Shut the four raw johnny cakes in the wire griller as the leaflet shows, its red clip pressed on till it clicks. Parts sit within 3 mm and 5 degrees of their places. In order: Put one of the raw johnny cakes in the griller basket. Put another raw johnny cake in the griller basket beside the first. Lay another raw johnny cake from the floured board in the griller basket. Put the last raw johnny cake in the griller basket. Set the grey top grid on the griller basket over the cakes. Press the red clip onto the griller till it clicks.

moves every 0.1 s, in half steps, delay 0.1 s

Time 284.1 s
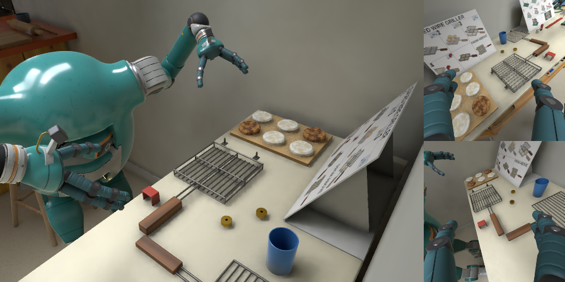C534 R451597370568553551550517415126t500425646i512574647m488574647e362623333 L510598488533547418406525477126t500575645i512426647m488426647e453630561

hold
Re485486495
Re462460488
Re452444487
Re448438490
Re451436493
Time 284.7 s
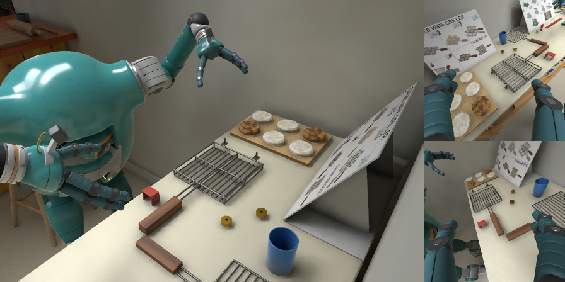C534 R451597370567553551550517415126t500425646i512574647m488574647e353612331 L510598488533547418406525477126t500575645i512426647m488426647e453630561

Re456438497
Re464438500
Re465438502
Re471442504
Re477458504
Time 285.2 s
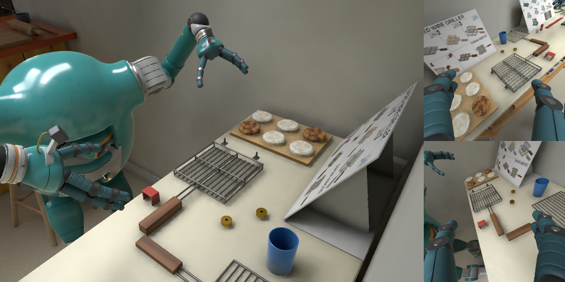C534 R451597370568553551550517415126t500425646i512574647m488574647e345599330 L510598488533547418406525477126t500575645i512426647m488426647e453630561

hold
hold
R500500500
B499499504
B496497515
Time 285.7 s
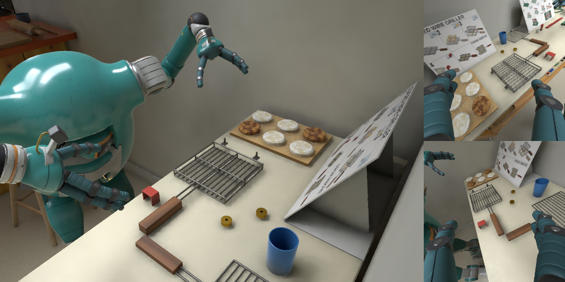C534 R451597370568553551551517415126t500425646i512574647m488574647e342593331 L510598488533547418406525477126t500575645i512426647m488426647e453630561

B492494530
B489490544
B486487555
B484485564
B483484570
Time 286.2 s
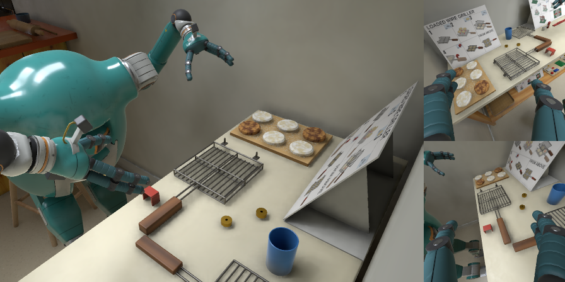C534 R457597380559553561563517424126t500425646i512574647m488574647e353593327 L498599506544547424410525463126t500575645i512426647m488426647e435630568

B482483573
B482483572
B483484568
B485486562
B488489552
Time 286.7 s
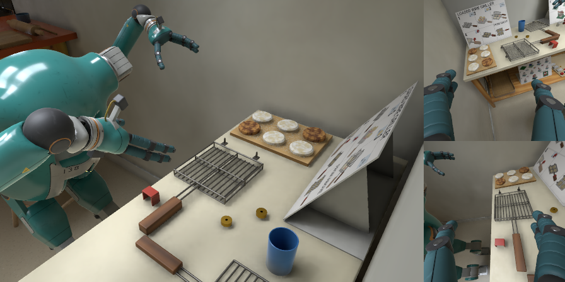C534 R464597402541553574580517443126t500425646i512574647m488574647e378593323 L470598534563547438423525441126t500575645i512426647m488426647e393630577

B491492540
B494494526
B497497511
hold
hold
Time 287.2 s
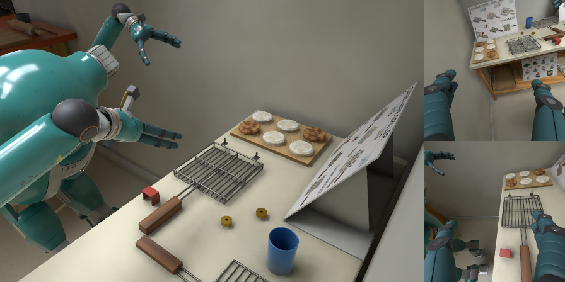C534 R465597410533553578586517452126t500425646i512574647m488574647e390593323 L457598542569547445430525433126t500575645i512426647m488426647e372630577

hold
hold
hold
R503498510501500492500 L514500490495502502500
R505496521502498482500 L533502480489504507500
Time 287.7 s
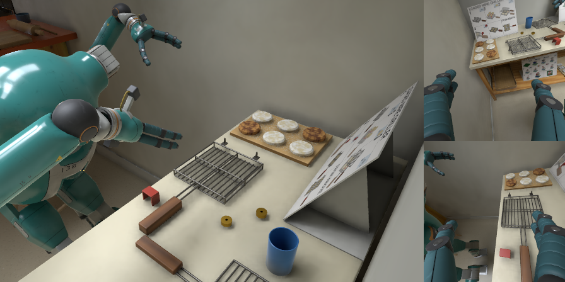C534 R465597410534553578586517452126t500425646i512574647m488574647e390593323 L458598542569547445430524433126t500575645i512426647m488426647e372630577

R507494532503498474500 L549504469485506512500
R509492539503498467500 L561504460481506512500
R508490543505498463500 L569504455478506513500
R509490546505498463500 L573504452477506515500
R511492546505498463500 L573504452477508515500e571474528
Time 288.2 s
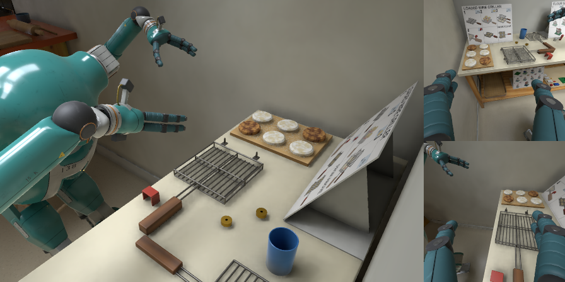C534 R468595420545539580588493454126t500425646i512574647m488574647e391596323 L473599532560545433424505435126t500575645i512426647m488426647e384625584

R512492545505498463500 L573504452476508513500e571476521
R510490544505498463500 L575504452476506515500
R510490544505498463500 L572506454477506515500
R510492544505498462500 L575506452477508515500
R508494541505498463500 L575504452476508513500
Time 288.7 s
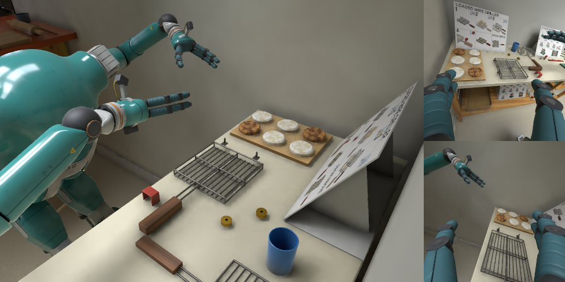C534 R471592433553519582582465455126t500425646i512574647m488574647e397601325 L492600518548537420420480443126t500575645i512426647m488426647e404619590

R503498533503496463500 L573504452476506513500
R494504521503496463500 L573504452477506515500e579484494
R482518502503494463500e479530494 L573506452477506515500e576486489
R468528488500490464500 L572506454477506515500e578492484
R460536475500490464500 L572504454477506515500e578498477
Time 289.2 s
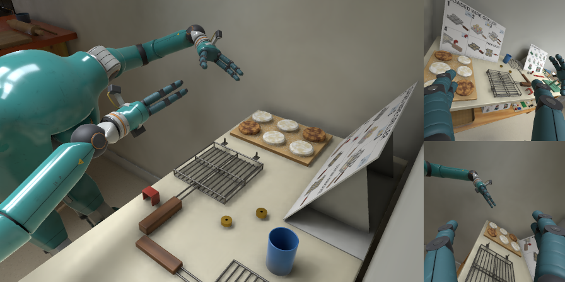C534 R469593438552498585568440457126t500425646i512574647m488574647e400611328 L512601505537524411421458455126t500575645i512426647m488426647e427616589

R459538466500490464500e446426472 L573506452476506513500e579500471
R461536460497488467500e456426482 L573506452476508513500
R467532461492484469500 L573508452477508515500
R479524463484482473500 L573506452477506515500
R494518464478480477500 L571506451479504516500
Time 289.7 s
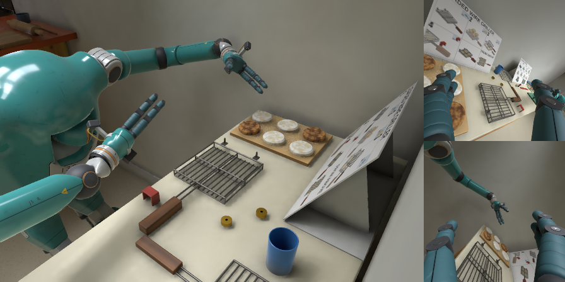C534 R458603428538488592549418469126t500425646i512574647m488574647e386593322 L534602490527507404426437475126t500575645i512426647m488426647e453618578

R504514465474480482500 L571508451486502514500
R508510465472480483500 L571510451493498514500
R510508465470480483500 L568510452504490512500
R510508465469482485500 L565512455513486511500
R510508467471482485500 L561510460520482509500
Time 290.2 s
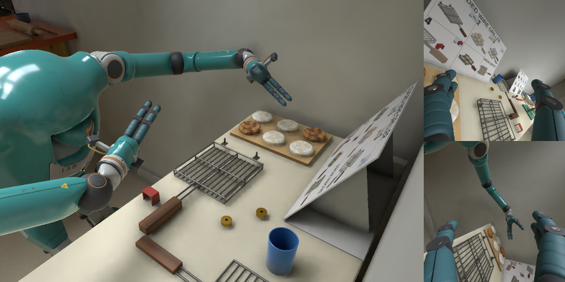C534 R460606419521506598539408497126t500425646i512574647m488574647e387583323 L551604478529506404434429476126t500575645i512426647m488426647e467618568

R510508467472482483500 L556510463524482509500
R512508466472482483500 L553510464524482509500
R511506470473482486500 L549508469523482508500
R507504481482488491500 L532506482513488505500
L510502495
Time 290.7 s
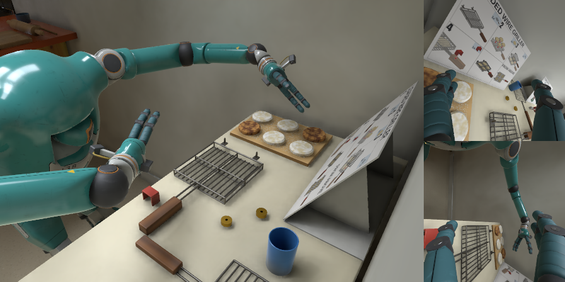C534 R462609411508528596524406526126t500425646i512574647m488574647e390576325 L565607469541527413446431453126t500575645i512426647m488426647e478605559

hold
hold
hold
hold
R505502487488492493500 L523504485511492504500
R508506473477484487500 L546508468521486507500
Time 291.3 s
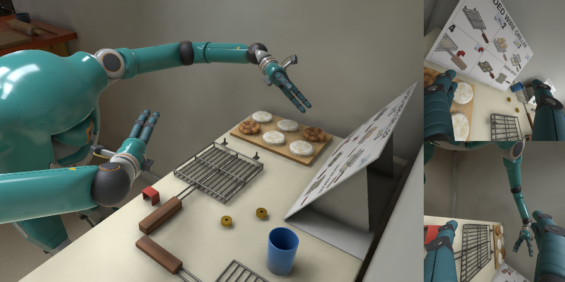C534 R462609410507530595523407528126t500425646i512574647m488574647e391575326 L566608469543529414447431451126t500575645i512426647m488426647e478604558

R510508465472482483500 L555508460523482508500
R510510465472482483500 L552514463522482510500
R510508467472482483500 L550510467523482508500
R509508469471482485500 L547510470524482509500
R509508469471480485500 L539510480525482507500
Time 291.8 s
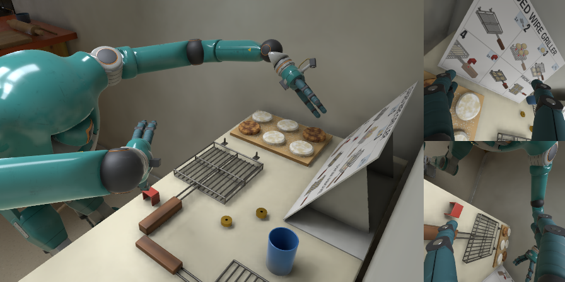C534 R464612401498553585502415553126t500425646i512574647m488574647e395571328 L581611459552549430462440429126t500575645i512426647m488426647e488598543

R509506469471480485500e515474516 L526508492523482506500
R509506469470482483500 L514508507523482506500
R509508469470482483500 L505506517523482506500
R509510469471482485500 L497506525526482505500
R510508467471482485500 L494506530526482505500
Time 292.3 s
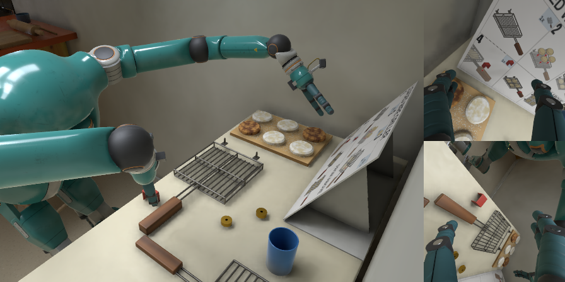C534 R467614391494576564478436574126t500425646i512574647m488574647e399565333 L586613461559567455480458411126t500575645i512426647m488426647e493590532

R509508469472482483500 L492508533524484504500
R508508471472480483500 L491506531523484506500
R509508469471482485500 L491506531525482507500
R508508467469482485500 L492506529526482505500
R507510469470482483500 L493508531526484505500
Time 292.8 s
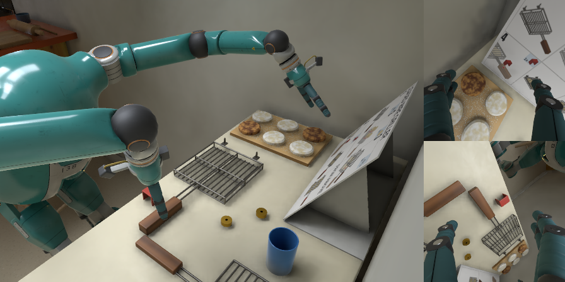C534 R469617383497590544459459581126t500425646i512574647m488574647e400562335 L584615470561577479495477403126t500575645i512426647m488426647e493587530

R508510471472482483500 L493508531523484506500
R507510469472482483500 L493508531523482506500
R507508469472480483500 L493510531526482505500
R507508469471482485500 L494508530526482505500
R506510470471482485500e492486504 L497514526523484506500
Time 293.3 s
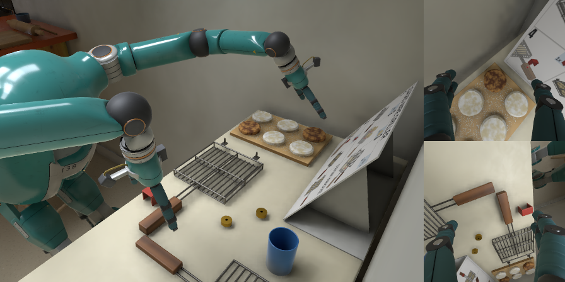C534 R472619374506598518440489579126t500425646i512574647m488574647e399559335 L582617479558581507511500401126t500575645i512426647m488426647e494584526

R506510470472482483500e490486503 L508528513518488504500
R507510469472482483500 L520544499514490503500
R507512469471482485500 L526552486
R506512472473482486500 L526548480
R506508479479486488500 L521540482
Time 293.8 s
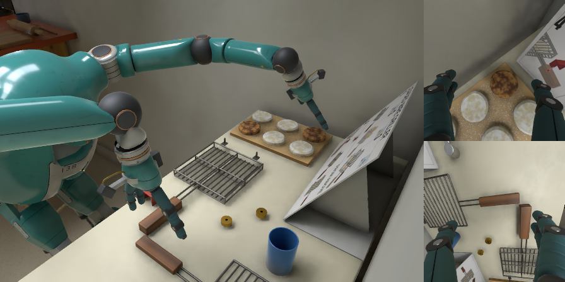C534 R474622365519598494428518567126t500425646i512574647m488574647e396556336 L586627480554581522520513403126t500575645i512426647m488426647e496587515

R504504484486490491500 L517530487
R501502492493496495500 L509516493
L503504497
L500500500
hold
L500504500
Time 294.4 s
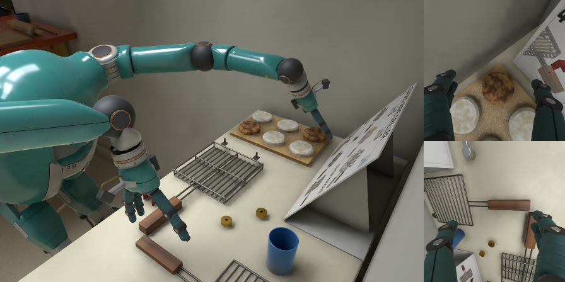C534 R474623362525596487426528561126t500425646i512574647m488574647e395556335 L589632478554581522520513403126t500575645i512426647m488426647e497590509

L496518494
L489534490500502500500
L488540491
L493540495
L494536500
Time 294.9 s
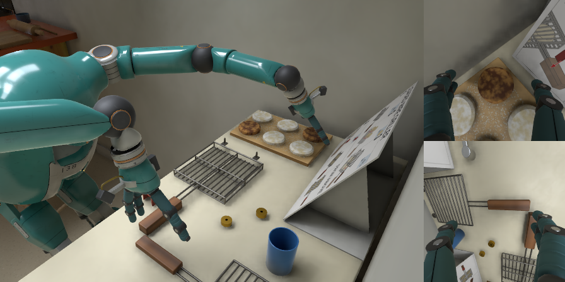C534 R474623362525596487426527561126t500425646i512574647m488574647e395556335 L587638476555581521519513403126t500575645i512426647m488426647e497593511

L490530505
L484516514
L478506520
R500500500 L473504522
L475500521t500496502
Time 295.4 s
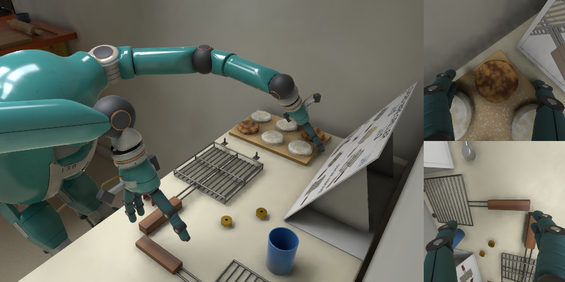C534 R475623362525596487426527561126t500425646i512574647m488574647e395556335 L584644478555581521520512403126t500578644i512426647m488426647e496595516

L490486511t500495502
L503468499t500494503
L506454494t500495502
L504454495t500499500
L503470499t500501499
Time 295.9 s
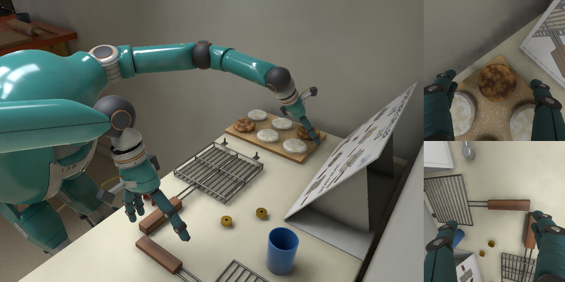C534 R475623362525596487426527561126t500425646i512574647m488574647e395556335 L582638480555581521520512403126t500574646i512426647m488426647e496592519

Lt500502499
hold
hold
hold
L486486510t500496500i500504500m500504500
L473474522500498500500t500488500i500512500m500512500
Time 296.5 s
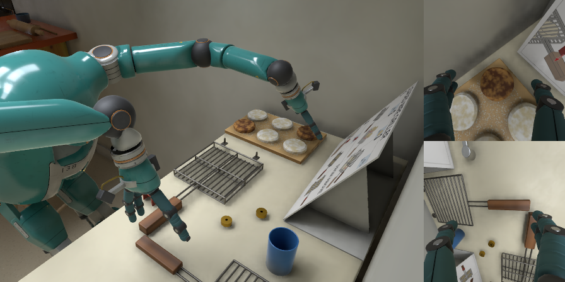C534 R475623362525596487426527561126t500425646i512574647m488574647e395556335 L582634480555581521519513403126t500575645i512426647m488426647e496590518

L460474534495488502500t500488500i500512500m500512500
L452486540491480507500t500490500i500511500m500511500
L448496543488474510500t500493500i500511500m500511500
L451504542485470512500t500494500i500511500m500511500
L451506542485470512500t500495500i500510500m500510500e487488542
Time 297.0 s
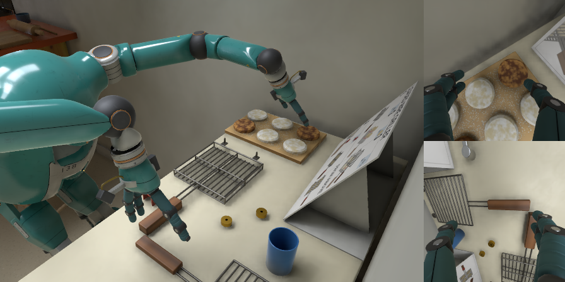C534 R475623362525596487426527561126t500425646i512574647m488574647e395556335 L570630489547585523534507406098t500559646i512444647m488444647e492587533

L451504542485470512500t500494500i500504500m500504500
L451502542485470512500t500493500i500503500m500503500
L450506544485470512500t500499500i500504500m500504500
L451506542485470512500t500482500i500518499m500518499
L452504540485470512500t500497500i500501500m500501500
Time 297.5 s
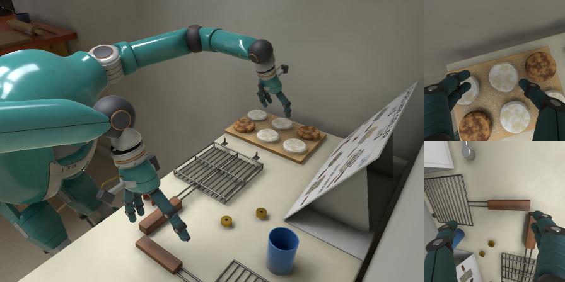C534 R475623362525596487426527561126t500425646i512574647m488574647e395556335 L557631500533592522556500417084t500552646i512451647m488451647e488585542

L453504541488472510500t500487499i500507500m500507500
L456504539488474510500t500505499i500492500m500492500
L466504530490478509500
L475502521492484505500
L488502510
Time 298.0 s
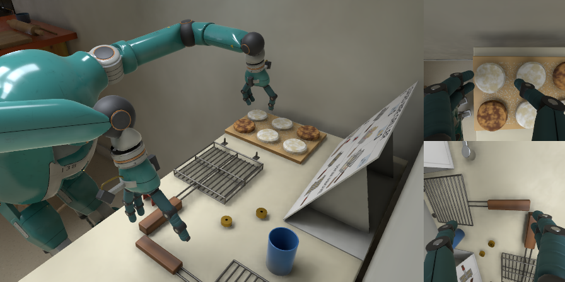C534 R474623362525596487426527561126t500425646i512574647m488574647e395556335 L545633510520596518575497434073t500546646i512455647m488455647e481583553

L497500503499498502500
Lt500501500
hold
L500500500
hold
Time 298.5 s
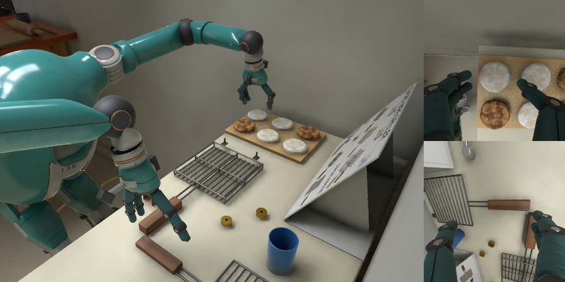C534 R475623362525596487426527561126t500425646i512574647m488574647e395556335 L544633511518597517577497437079t500549645i512452647m488452647e480583554

L500506500499500502500
L503516499495500507500
L504528499493502512500
L504536499493502514500
L504540499496500511500
L503536499498500506500
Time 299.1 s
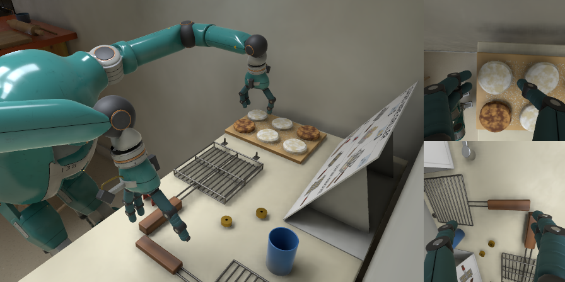C534 R475623362525596487426527561126t500425646i512574647m488574647e395556335 L544638511510599513577500436079t500549645i512452647m488452647e481585553

L496524505
L485512512
L479502518
L476498519
L476500519
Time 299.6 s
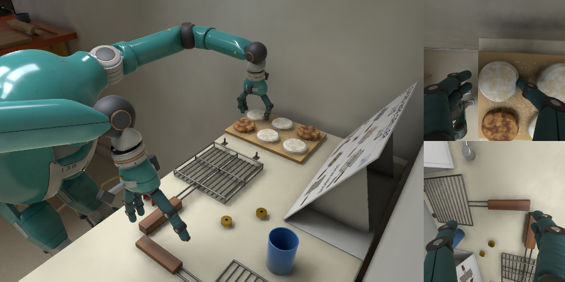C534 R475623362525596487426527561126t500425646i512574647m488574647e395556335 L541644514508599512577501436080t500550645i512452647m488452647e479585556

L479500516
L485500512
L493500508t500499500
hold
L500500500
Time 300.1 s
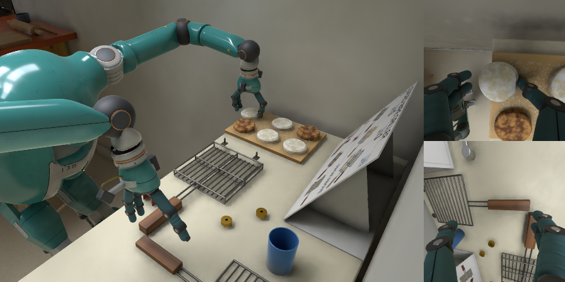C534 R475623362525596487426527561126t500425646i512574647m488574647e395556335 L537644517508599512577501436080t500550645i512452647m488452647e476584559

hold
hold
L500502500495500496500
L500502500488502491500
L497502501481502487500
L497504501474502482500
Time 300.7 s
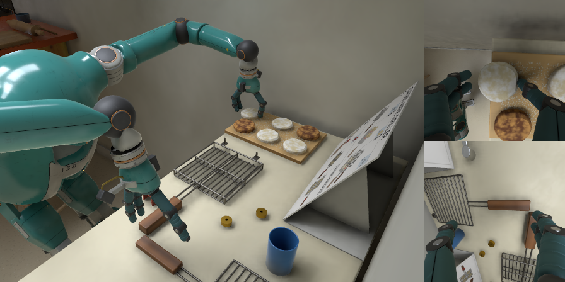C534 R475623362525596487426527561126t500425646i512574647m488574647e395556335 L537644517511599508577497436080t500549645i512452647m488452647e474583561

L499504502471502481500
L501502503471504479500
L502500501471502479500
L502500501471502479500
L501500503474502482500
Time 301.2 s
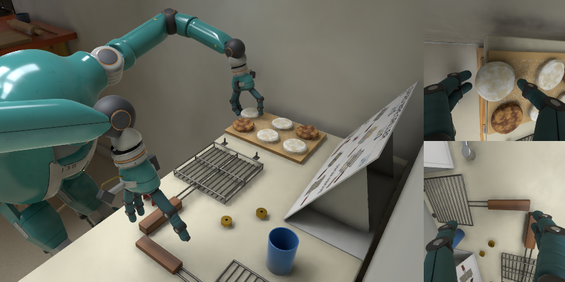C534 R475623362525596487426527561126t500425646i512574647m488574647e395556335 L538645516530593480571464440079t500549645i512452647m488452647e460575571

L502498501478500484500
L503498497484500486500
L506496496488500485500
L506496496488500485500
L506496496488500485500
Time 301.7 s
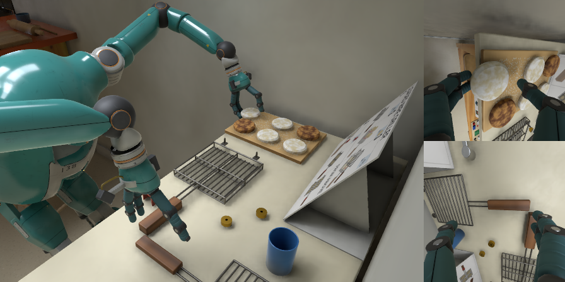C534 R475623362525596487426527561126t500425646i512574647m488574647e395556335 L539644515543584465564445447079t500549645i512452647m488452647e454571574

L504496495490500488500
L505494498491500490500
L503484499
L501474498499500497500
L501468496e492502505
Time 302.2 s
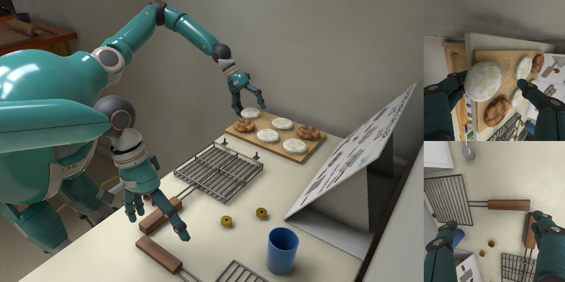C534 R475623362525596487426527561126t500425646i512574647m488574647e395556335 L540642514549577459559436451079t500549645i512452647m488452647e452570574

L503468497
L503480499
hold
hold
hold
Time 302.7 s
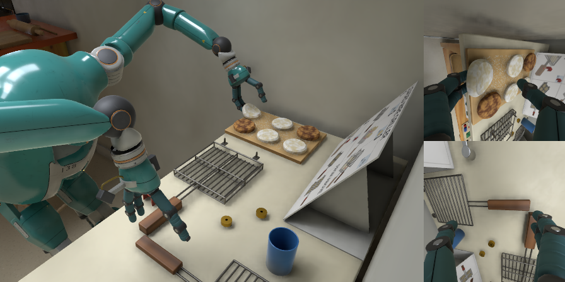C534 R475623362525596487426527561126t500425646i512574647m488574647e395556335 L540636514550577459559436451079t500549645i512452647m488452647e450570575

L503492499504502506500t500494500i500507500m500507500
L503484497510500512500t500488500i500512500m500512500
L506482494514500516500i500512500m500512500
L509486493513500517500t500490500i500512500m500512500
L512488491515500518500t500489500i500512500m500512500
